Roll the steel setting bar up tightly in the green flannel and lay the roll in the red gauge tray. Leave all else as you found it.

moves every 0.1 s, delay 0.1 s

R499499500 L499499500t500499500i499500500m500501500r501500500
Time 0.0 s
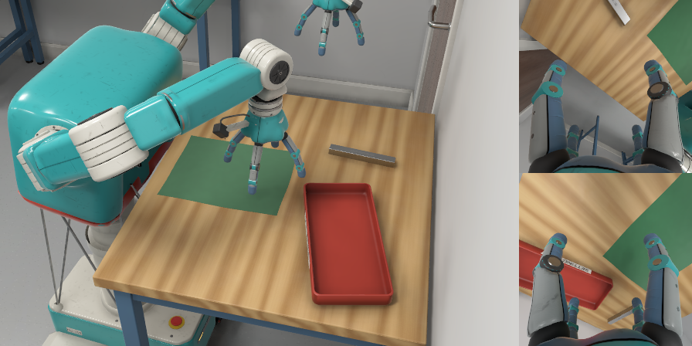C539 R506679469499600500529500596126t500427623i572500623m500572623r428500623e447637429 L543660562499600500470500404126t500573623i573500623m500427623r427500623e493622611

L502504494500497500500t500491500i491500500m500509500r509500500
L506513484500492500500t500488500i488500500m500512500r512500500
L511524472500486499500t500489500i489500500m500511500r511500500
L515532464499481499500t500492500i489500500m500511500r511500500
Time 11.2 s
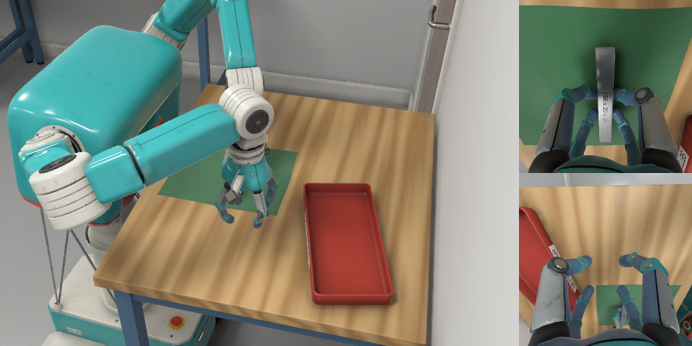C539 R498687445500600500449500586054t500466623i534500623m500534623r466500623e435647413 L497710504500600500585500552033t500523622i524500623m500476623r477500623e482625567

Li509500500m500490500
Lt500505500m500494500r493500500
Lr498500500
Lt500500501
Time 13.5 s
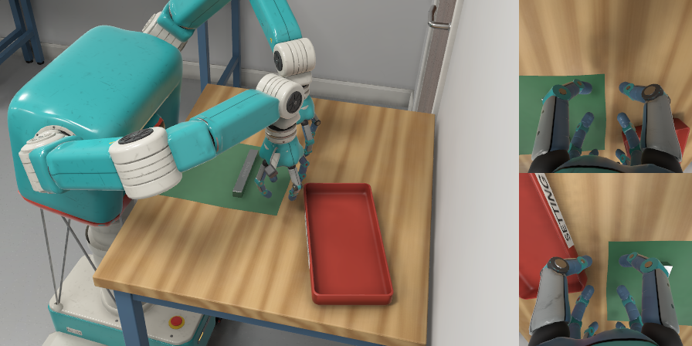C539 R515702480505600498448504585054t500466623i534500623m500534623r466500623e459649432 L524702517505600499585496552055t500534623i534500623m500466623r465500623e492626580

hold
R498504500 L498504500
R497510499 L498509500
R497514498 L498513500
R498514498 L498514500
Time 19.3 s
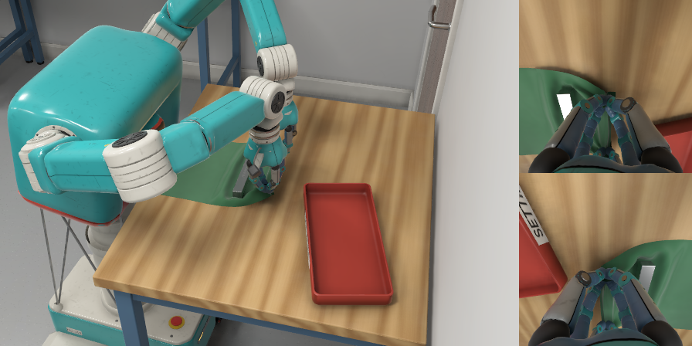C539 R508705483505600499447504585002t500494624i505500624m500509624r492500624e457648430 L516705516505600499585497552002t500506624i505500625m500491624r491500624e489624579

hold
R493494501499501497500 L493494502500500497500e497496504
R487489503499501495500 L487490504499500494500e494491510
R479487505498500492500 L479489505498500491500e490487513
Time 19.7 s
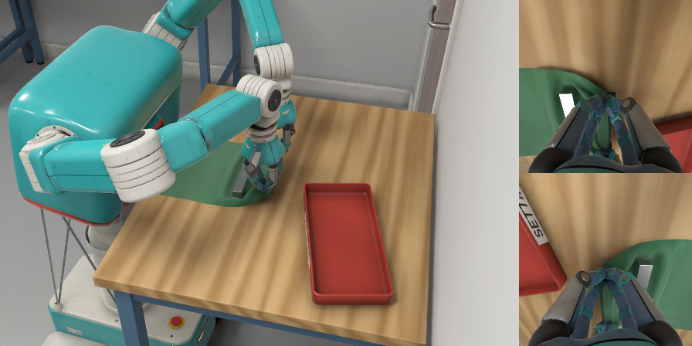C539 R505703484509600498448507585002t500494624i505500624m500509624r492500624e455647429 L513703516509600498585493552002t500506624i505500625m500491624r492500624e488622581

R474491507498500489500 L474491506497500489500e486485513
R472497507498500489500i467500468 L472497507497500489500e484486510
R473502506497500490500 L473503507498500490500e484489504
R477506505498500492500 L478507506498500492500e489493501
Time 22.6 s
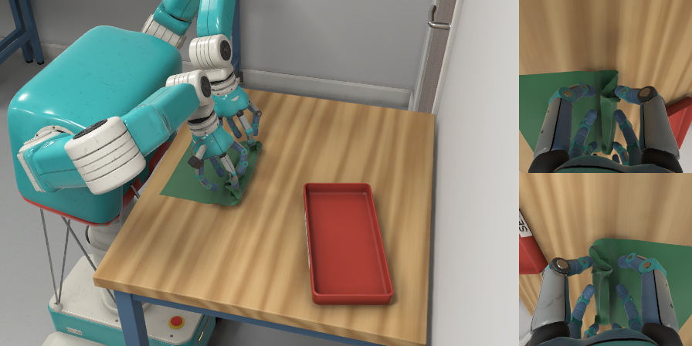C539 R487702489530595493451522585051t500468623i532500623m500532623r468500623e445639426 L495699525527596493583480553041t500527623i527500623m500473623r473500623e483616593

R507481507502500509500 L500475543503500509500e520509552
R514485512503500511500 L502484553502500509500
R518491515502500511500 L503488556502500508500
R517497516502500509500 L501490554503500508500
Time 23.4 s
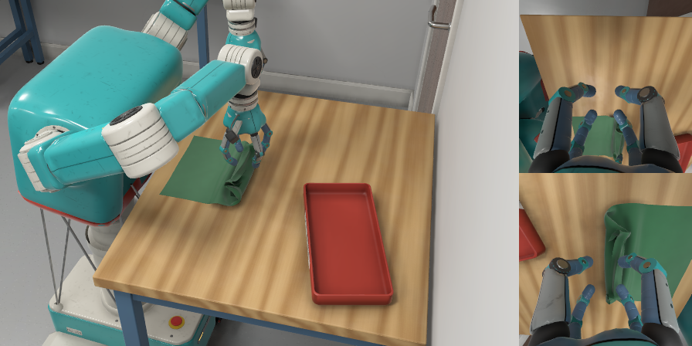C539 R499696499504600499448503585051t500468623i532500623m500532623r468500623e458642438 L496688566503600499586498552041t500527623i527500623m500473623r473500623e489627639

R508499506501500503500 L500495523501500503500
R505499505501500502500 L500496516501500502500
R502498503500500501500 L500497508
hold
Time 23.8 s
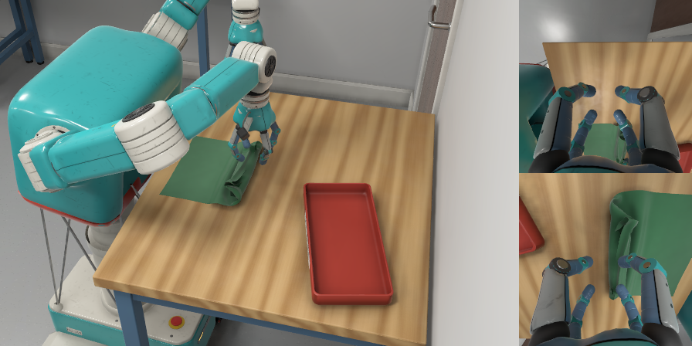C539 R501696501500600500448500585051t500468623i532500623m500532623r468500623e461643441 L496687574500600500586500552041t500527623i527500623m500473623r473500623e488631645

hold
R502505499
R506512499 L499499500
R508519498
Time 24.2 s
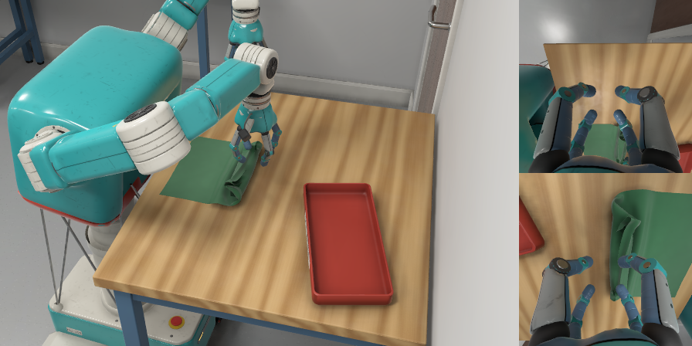C539 R503699501500600500448500585051t500468623i532500623m500532623r468500623e462644442 L496687574500600500585500552041t500527623i527500623m500473623r473500623e488631645

R505521498
R491515502501500502500
R478506506502500505500
R479503506503500511500
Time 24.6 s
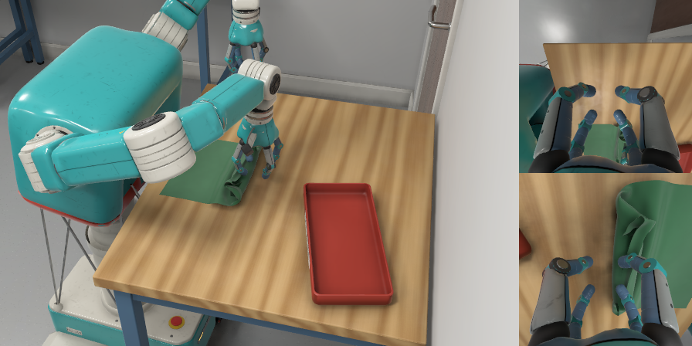C539 R500706502496600501448497585051t500468623i532500623m500532623r468500623e463647440 L496687574500600500586500552041t500527623i527500623m500473623r473500623e488631645

R486503503504500516500
R494503501504500516500
R497502501503500514500
R498501501502500511500
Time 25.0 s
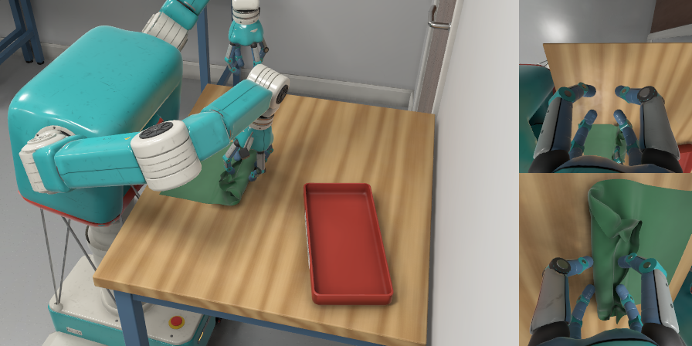C539 R496707503474596507451481585051t500468623i532500623m500532623r468500623e467653441 L496687573500600500586500552041t500527623i527500623m500473623r473500623e488631645

R499500500502500507500
R500499500501500504500
hold
hold
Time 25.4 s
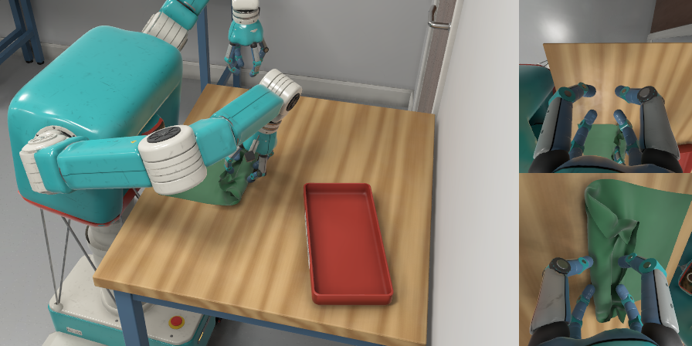C539 R495707503467594508452476584051t500468623i532500623m500532623r468500623e468654442 L496687573500600500586500552041t500527623i527500623m500473623r473500623e488631645

R499499500
hold
hold
hold
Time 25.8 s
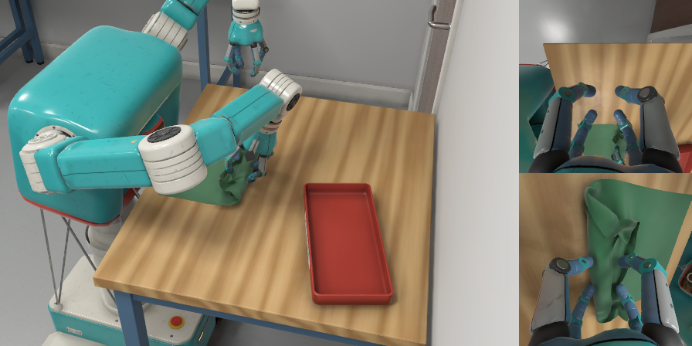C539 R495708503467594508452476584051t500468623i532500623m500532623r468500623e468654442 L496687574500600500586500552041t500527623i527500623m500473623r473500623e488631645

hold
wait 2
R499500500t500504500i496500500m500496500r503500500
R498501500t500512500i489500500m500488500r511500500
R498501501t500512500i489500500
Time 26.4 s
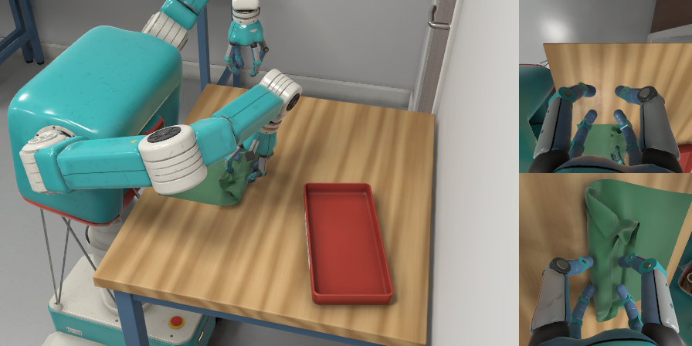C539 R495708503467594508452476584047t500470623i530500623m500530623r469500623e468655442 L496687574500600500586500552041t500527623i527500623m500473623r473500623e488631645

Rt500512500i488500500m500488500r511500500
Rt500506500i495500500m500495500r507500500
R499499500t500502499i494500500m500493499
Ri498500499m500498499r507500500
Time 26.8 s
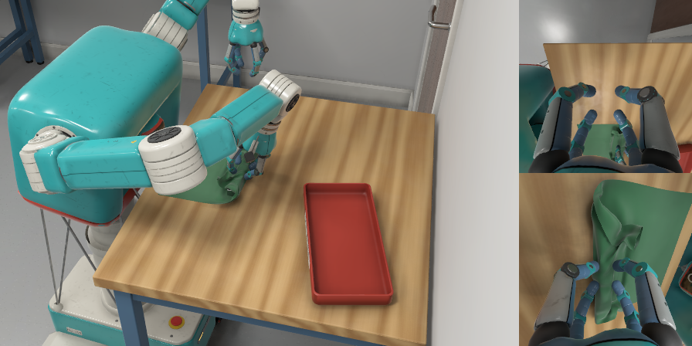C539 R495708503467594508452476584030t500479625i523500624m500522624r478500624e468655442 L496687574500600500586500552041t500527623i527500623m500473623r473500623e488631645

R499500500500500498500t500506498i494500498m500493498r506500498
R499499500497500488500t500511496i486500494m500486494r514500494
R498498500494500476500t500516493i479500490m500479490r521500489
R495498501492500466500t500516492i478500489m500477488r520500489
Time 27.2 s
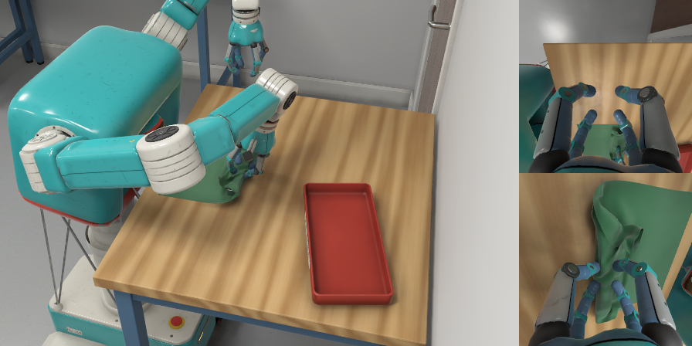C539 R495707503479598505450485585025t500482623i521500624m500520624r480500623e465650440 L496687574500600500586500552041t500527623i527500623m500473623r473500623e488631645

R493499501490500459500
R492502501489500456500
R492504501489500456500t500514493
R494505501491500463500e497478526
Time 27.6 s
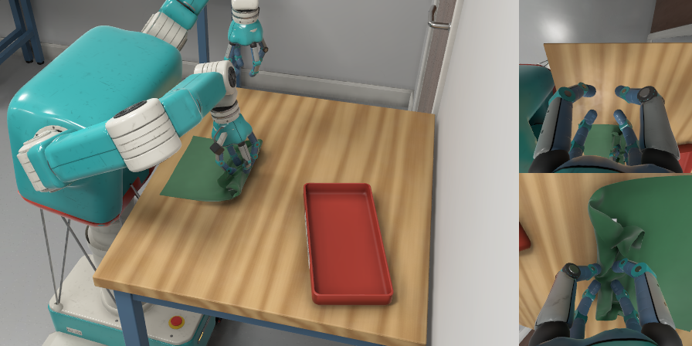C539 R494707503539591490454529584024t500483623i521500624m500520624r482500622e456636443 L496687574500600500586500552041t500527623i527500623m500473623r473500623e488631645

R495505501493499471500e508493526
R497503501496499484500e510503514
R500501500500500495500
R501501500
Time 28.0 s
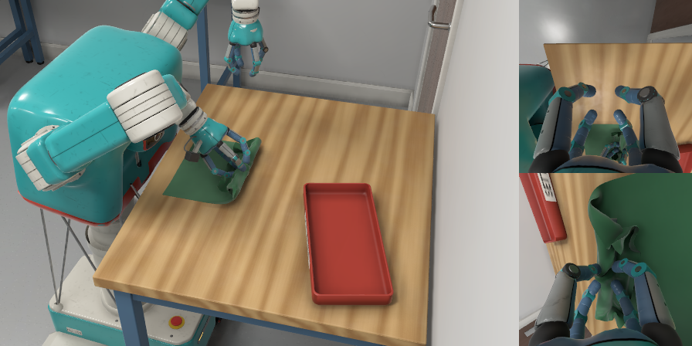C539 R493708503569571483468550580024t500483622i521500624m500520624r482500622e458634449 L496687574500600500586500552041t500527623i527500623m500473623r473500623e488631645

hold
R500501500500500500500
R500500500t500512494i480500489m500479489r517500491
R499500500t500504497i489500494m500489494r508500496
R499499500t500491500i503500498m500504498r494500500
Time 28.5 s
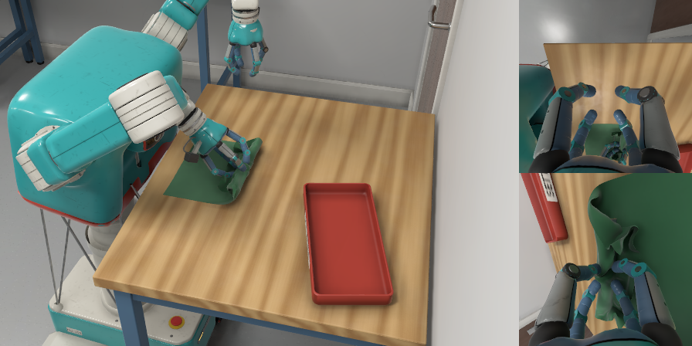C539 R493708503569571483468550580024t500483622i521500624m500520624r482500622e459634449 L496687574500600500586500552041t500527623i527500623m500473623r473500623e488631645

R498497500t500484501i512500500m500512499r486500501
R498495500501500503500t500484501i513500500m500514500r484500501
R499494500503500514500t500490501m500511501r489500501
R502494499506501526500t500497500i505500500m500505500
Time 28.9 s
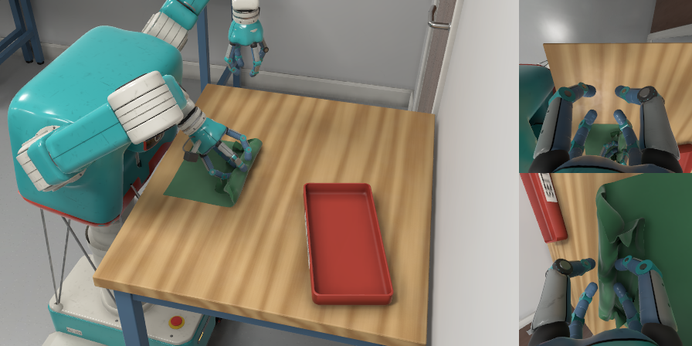C539 R492707503565574484466548581050t500468623i531500623m500531623r469500623e457634446 L496687574500600500586500552041t500527623i527500623m500473623r473500623e488631645

R506492499509501535500i501500500m500501500r499500500
R509493499510500541500
R510497498511499543500
R508502498511499542500
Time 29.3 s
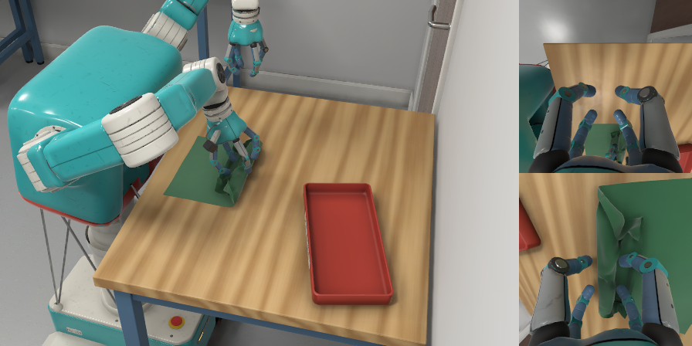C539 R494705503515599496450512586054t500466623i533500623m500534623r467500623e460644439 L496687574500600500586500552041t500527623i527500623m500473623r473500623e488631645

R505504499509500536500
R502504500507500526500
R500501501503500513500
hold
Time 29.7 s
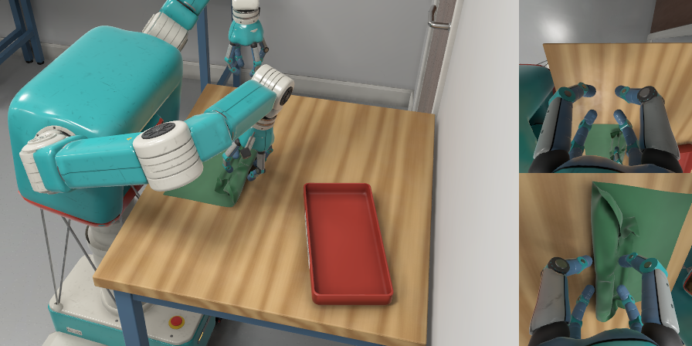C539 R495707503468594508452476584054t500466623i533500623m500533623r467500623e468654442 L496687574500600500586500552041t500527623i527500623m500473623r473500623e488631645

R499499500500500500500
R499499500
R498500500t500506500i495500500m500494500r506500500
R496501501t500512500i488500500m500488500r512500500
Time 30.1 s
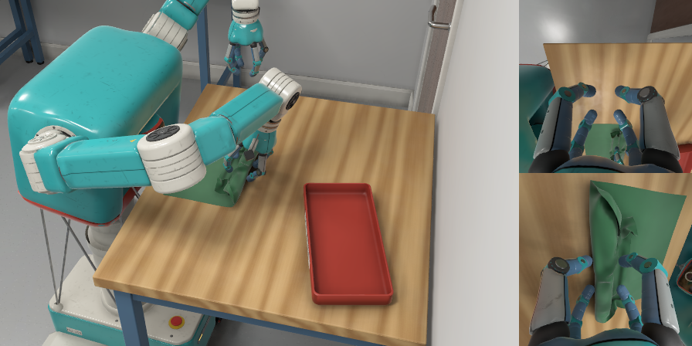C539 R495707503467594509452475584053t500467623i533500623m500533623r467500623e468654442 L496687573500600500586500552041t500527623i527500623m500473623r473500623e488631645

R495502501t500512500m500488500r512500500
Rt500512500i488500500m500488500r512500500
R498500500t500502499i497500499m500497499r503500499
Rt500508497i489500496m500489496r511500496
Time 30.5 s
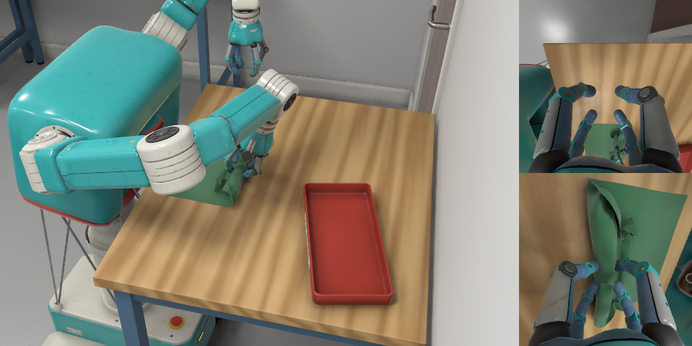C539 R494708503467594508452476584028t500480624i522500624m500521624r478500624e467654441 L496687573500600500586500552041t500527623i527500623m500473623r473500623e488631645

R499499500t500513494i481500491m500481491r520500491
Rt500514494i480500491m500480491r521500491
R499499500499500496500t500511495i483500492m500485493r516500492
R500499500496500486500m500485493
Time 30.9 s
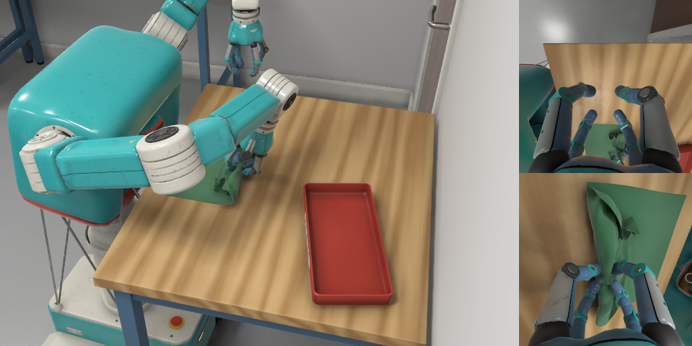C539 R494707503467594508452476584021t500484622i518500622m500518622r483500622e467653441 L496687574500600500586500552041t500527623i527500623m500473623r473500623e488631645

R500498500493500474500t500510495i484500492m500484492r516500492
R497498501491500464500t500511495i483500491m500482491r517500491
R495500501490500458500
R493502501489499456500
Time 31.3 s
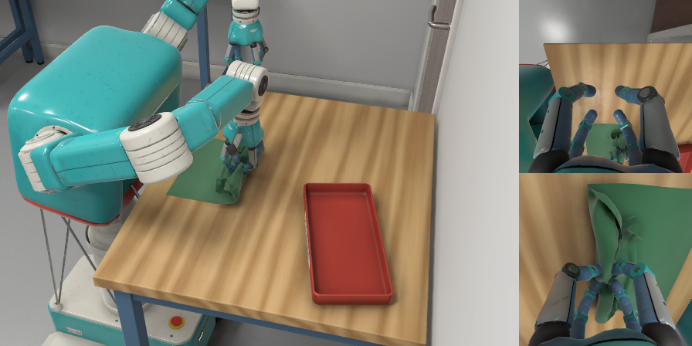C539 R494707503510599497449508586020t500484622i518500622m500518622r483500622e459641439 L496687574500600500586500552041t500527623i527500623m500473623r473500623e488631645

R493504501489499458500
R494505502491500464500i482500491
R495504501494500473500e512500522
R498502501497499486500e512507510
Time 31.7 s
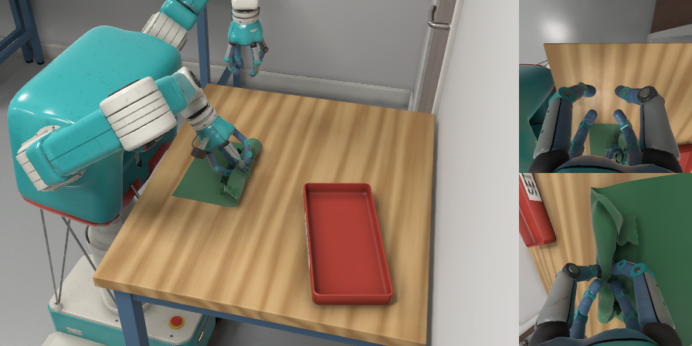C539 R493708503563576484465547581020t500485622i518500622m500518623r483500622e458634448 L496687574500600500586500552041t500527623i527500623m500473623r473500623e488631645

Rt500511495r517500491
R500499500m500481490
hold
Rt500509496i483500492m500483491r515500493
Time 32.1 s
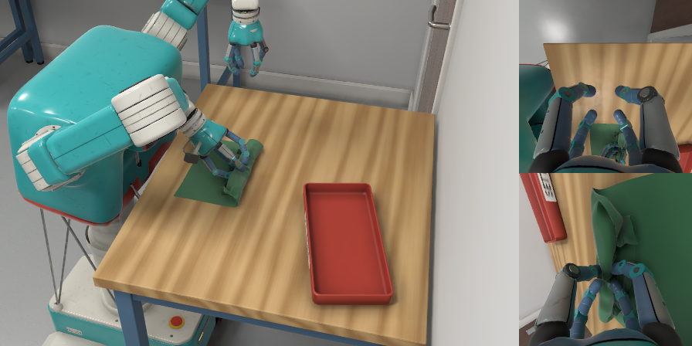C539 R493708503569571483468550580019t500485622i518500623m500518623r484500622e459635449 L496687574500600500586500552041t500527623i527500623m500473623r473500623e488631645

Rt500507496i486500492m500486492r513500494
R499498501t500497500i498500497m500497497r501500499
R498497501t500486501i511500499m500511499r488500501
R497495501t500482502i515500501m500515501r483500502
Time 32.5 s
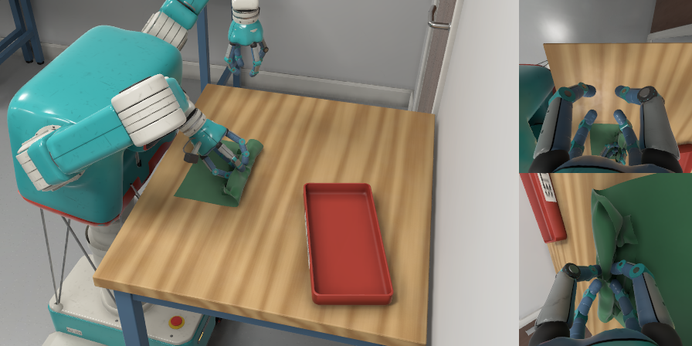C539 R493708503569571483468550580022t500483622i518500622m500518622r483500621e459635449 L496687573500600500586500552041t500527623i527500623m500473623r473500623e488631645

R498494500502500506500t500485501i516500501m500517501r484500501
R500494500504500517500t500493501i509500501m500510501r491500501
R503494499507501529500t500498500m500504500
R507493499509501538500
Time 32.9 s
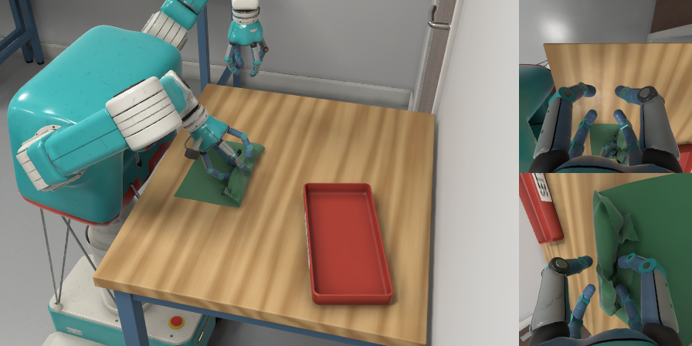C539 R492706503555582486460540582054t500466623i533500623m500534623r467500623e457637442 L496687573500600500586500552041t500527623i527500623m500473623r473500623e488631645

R509495498511500542500m500499500
R509499498512499544500
R507503499511499541500
R504504500508500533500
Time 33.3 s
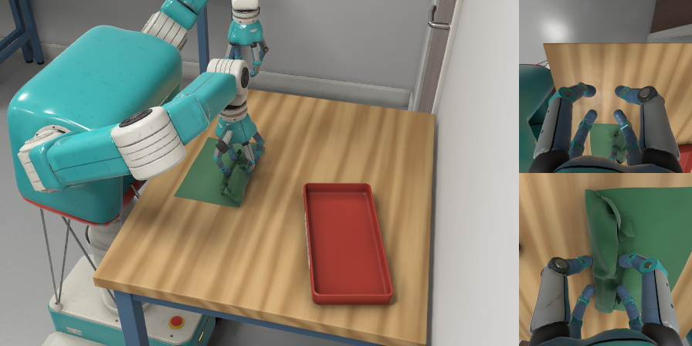C539 R494706503494600502448495586053t500467623i533500623m500533623r467500623e464649439 L496687573500600500586500552041t500527623i527500623m500473623r473500623e488631645

R501503500505500522500
R499501500502500510500
hold
hold
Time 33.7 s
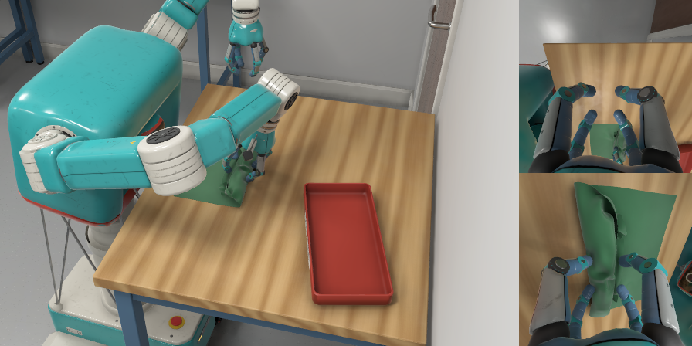C539 R494707503466594508452475584053t500467623i533500623m500533623r467500623e468655442 L496687573500600500586500552041t500527623i527500623m500473623r473500623e488631645

R499499501500500499500
hold
R500498500
Rt500502500i498500500m500497500r503500500
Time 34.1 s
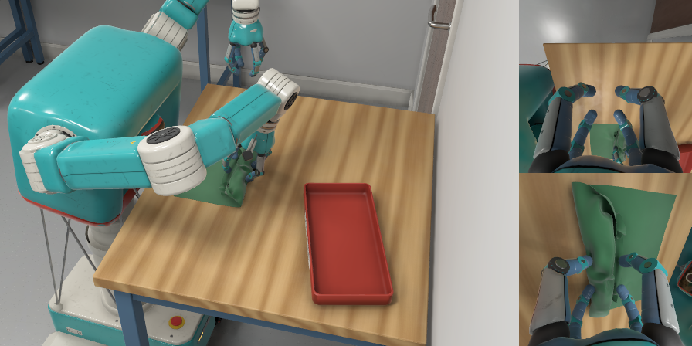C539 R494707503467594508452476584053t500467623i533500623m500533623r467500623e468655441 L496687573500600500586500552041t500527623i527500623m500473623r473500623e488631645

R498501500t500511500i489500500m500489500r512500500
R496503501t500512500i488500500m500488500r513500500
R497502500t500512500i488500500m500487500r513500500
R498500500t500506499i494500499m500495499r504500498
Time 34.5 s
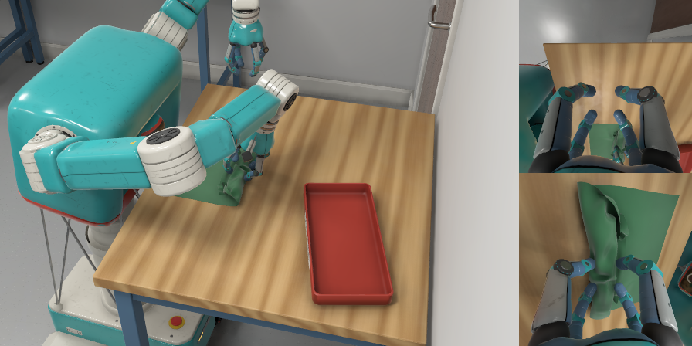C539 R494708503467594508452476584034t500476623i524500623m500524624r476500624e468655441 L496687573500600500586500552041t500527623i527500623m500473623r473500623e488631645

Rt500508497i489500496m500488495r512500495
Rt500514494i481500491m500480490r521500490
Rt500516493i478500489m500477489r524500489
hold
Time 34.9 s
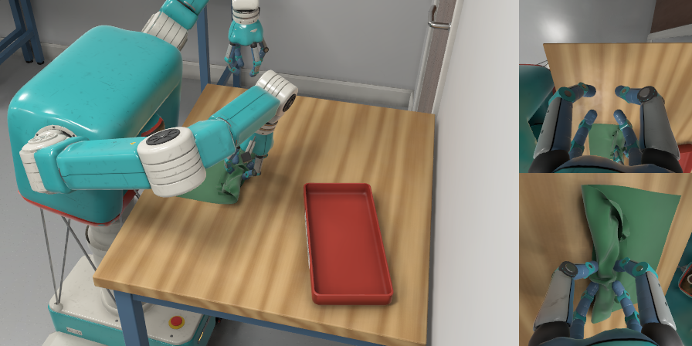C539 R494708503467594508452476584027t500480623i522500623m500520622r480500623e468655441 L496687573500600500586500552041t500527623i527500623m500473623r473500623e488631645

R500499500498500491500t500512494i481500491r520500490
R500498500495500479500
R498497501491500467500
R496498501489500459500r520500490
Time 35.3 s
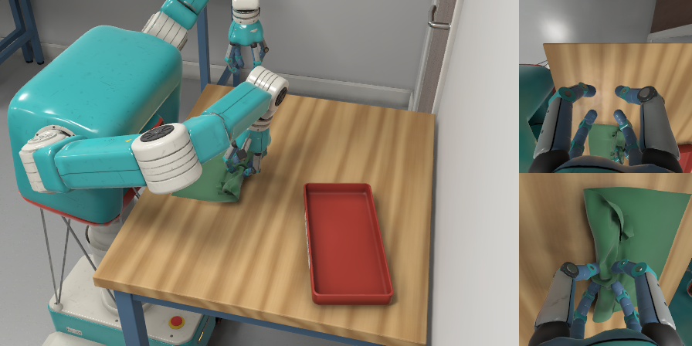C539 R494708503481598505449486585025t500481622i520500623m500520623r480500623e465651440 L496687574500600500586500552041t500527623i527500623m500473623r473500623e488631645

R494500501489500456500
R493502501489500456500
R494503501491500461500
R495504501493499469500
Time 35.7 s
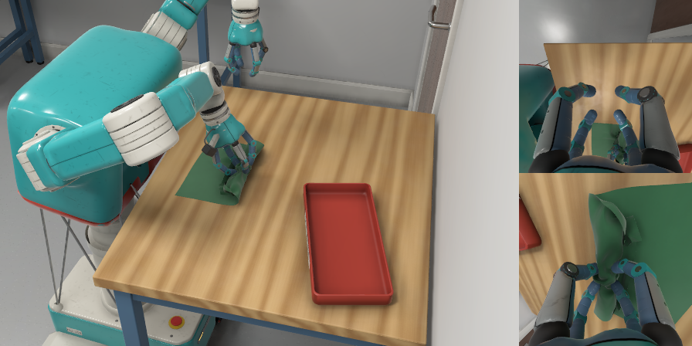C539 R493707503551585487458537583025t500481622i520500623m500520623r480500623e457635444 L496687574500600500586500552041t500527623i527500623m500473623r473500623e488631645

R498503501496499482500
R499501501498500493500i481500490
hold
hold
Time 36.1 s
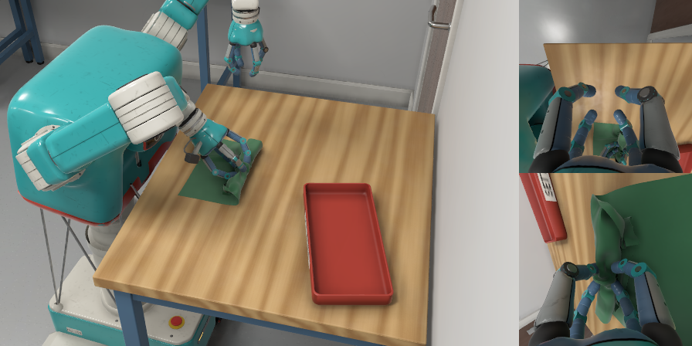C539 R493708503569571484468550581025t500482622i520500623m500520623r480500623e459634449 L496687574500600500586500552041t500527623i527500623m500473623r473500623e488631645

hold
R500499500m500481490
R499498501t500504497i490500494m500489494r511500494
R498497501t500493500i503500499m500503499r497500499
R498495501500500502500t500486501i512500500m500512500r487500500
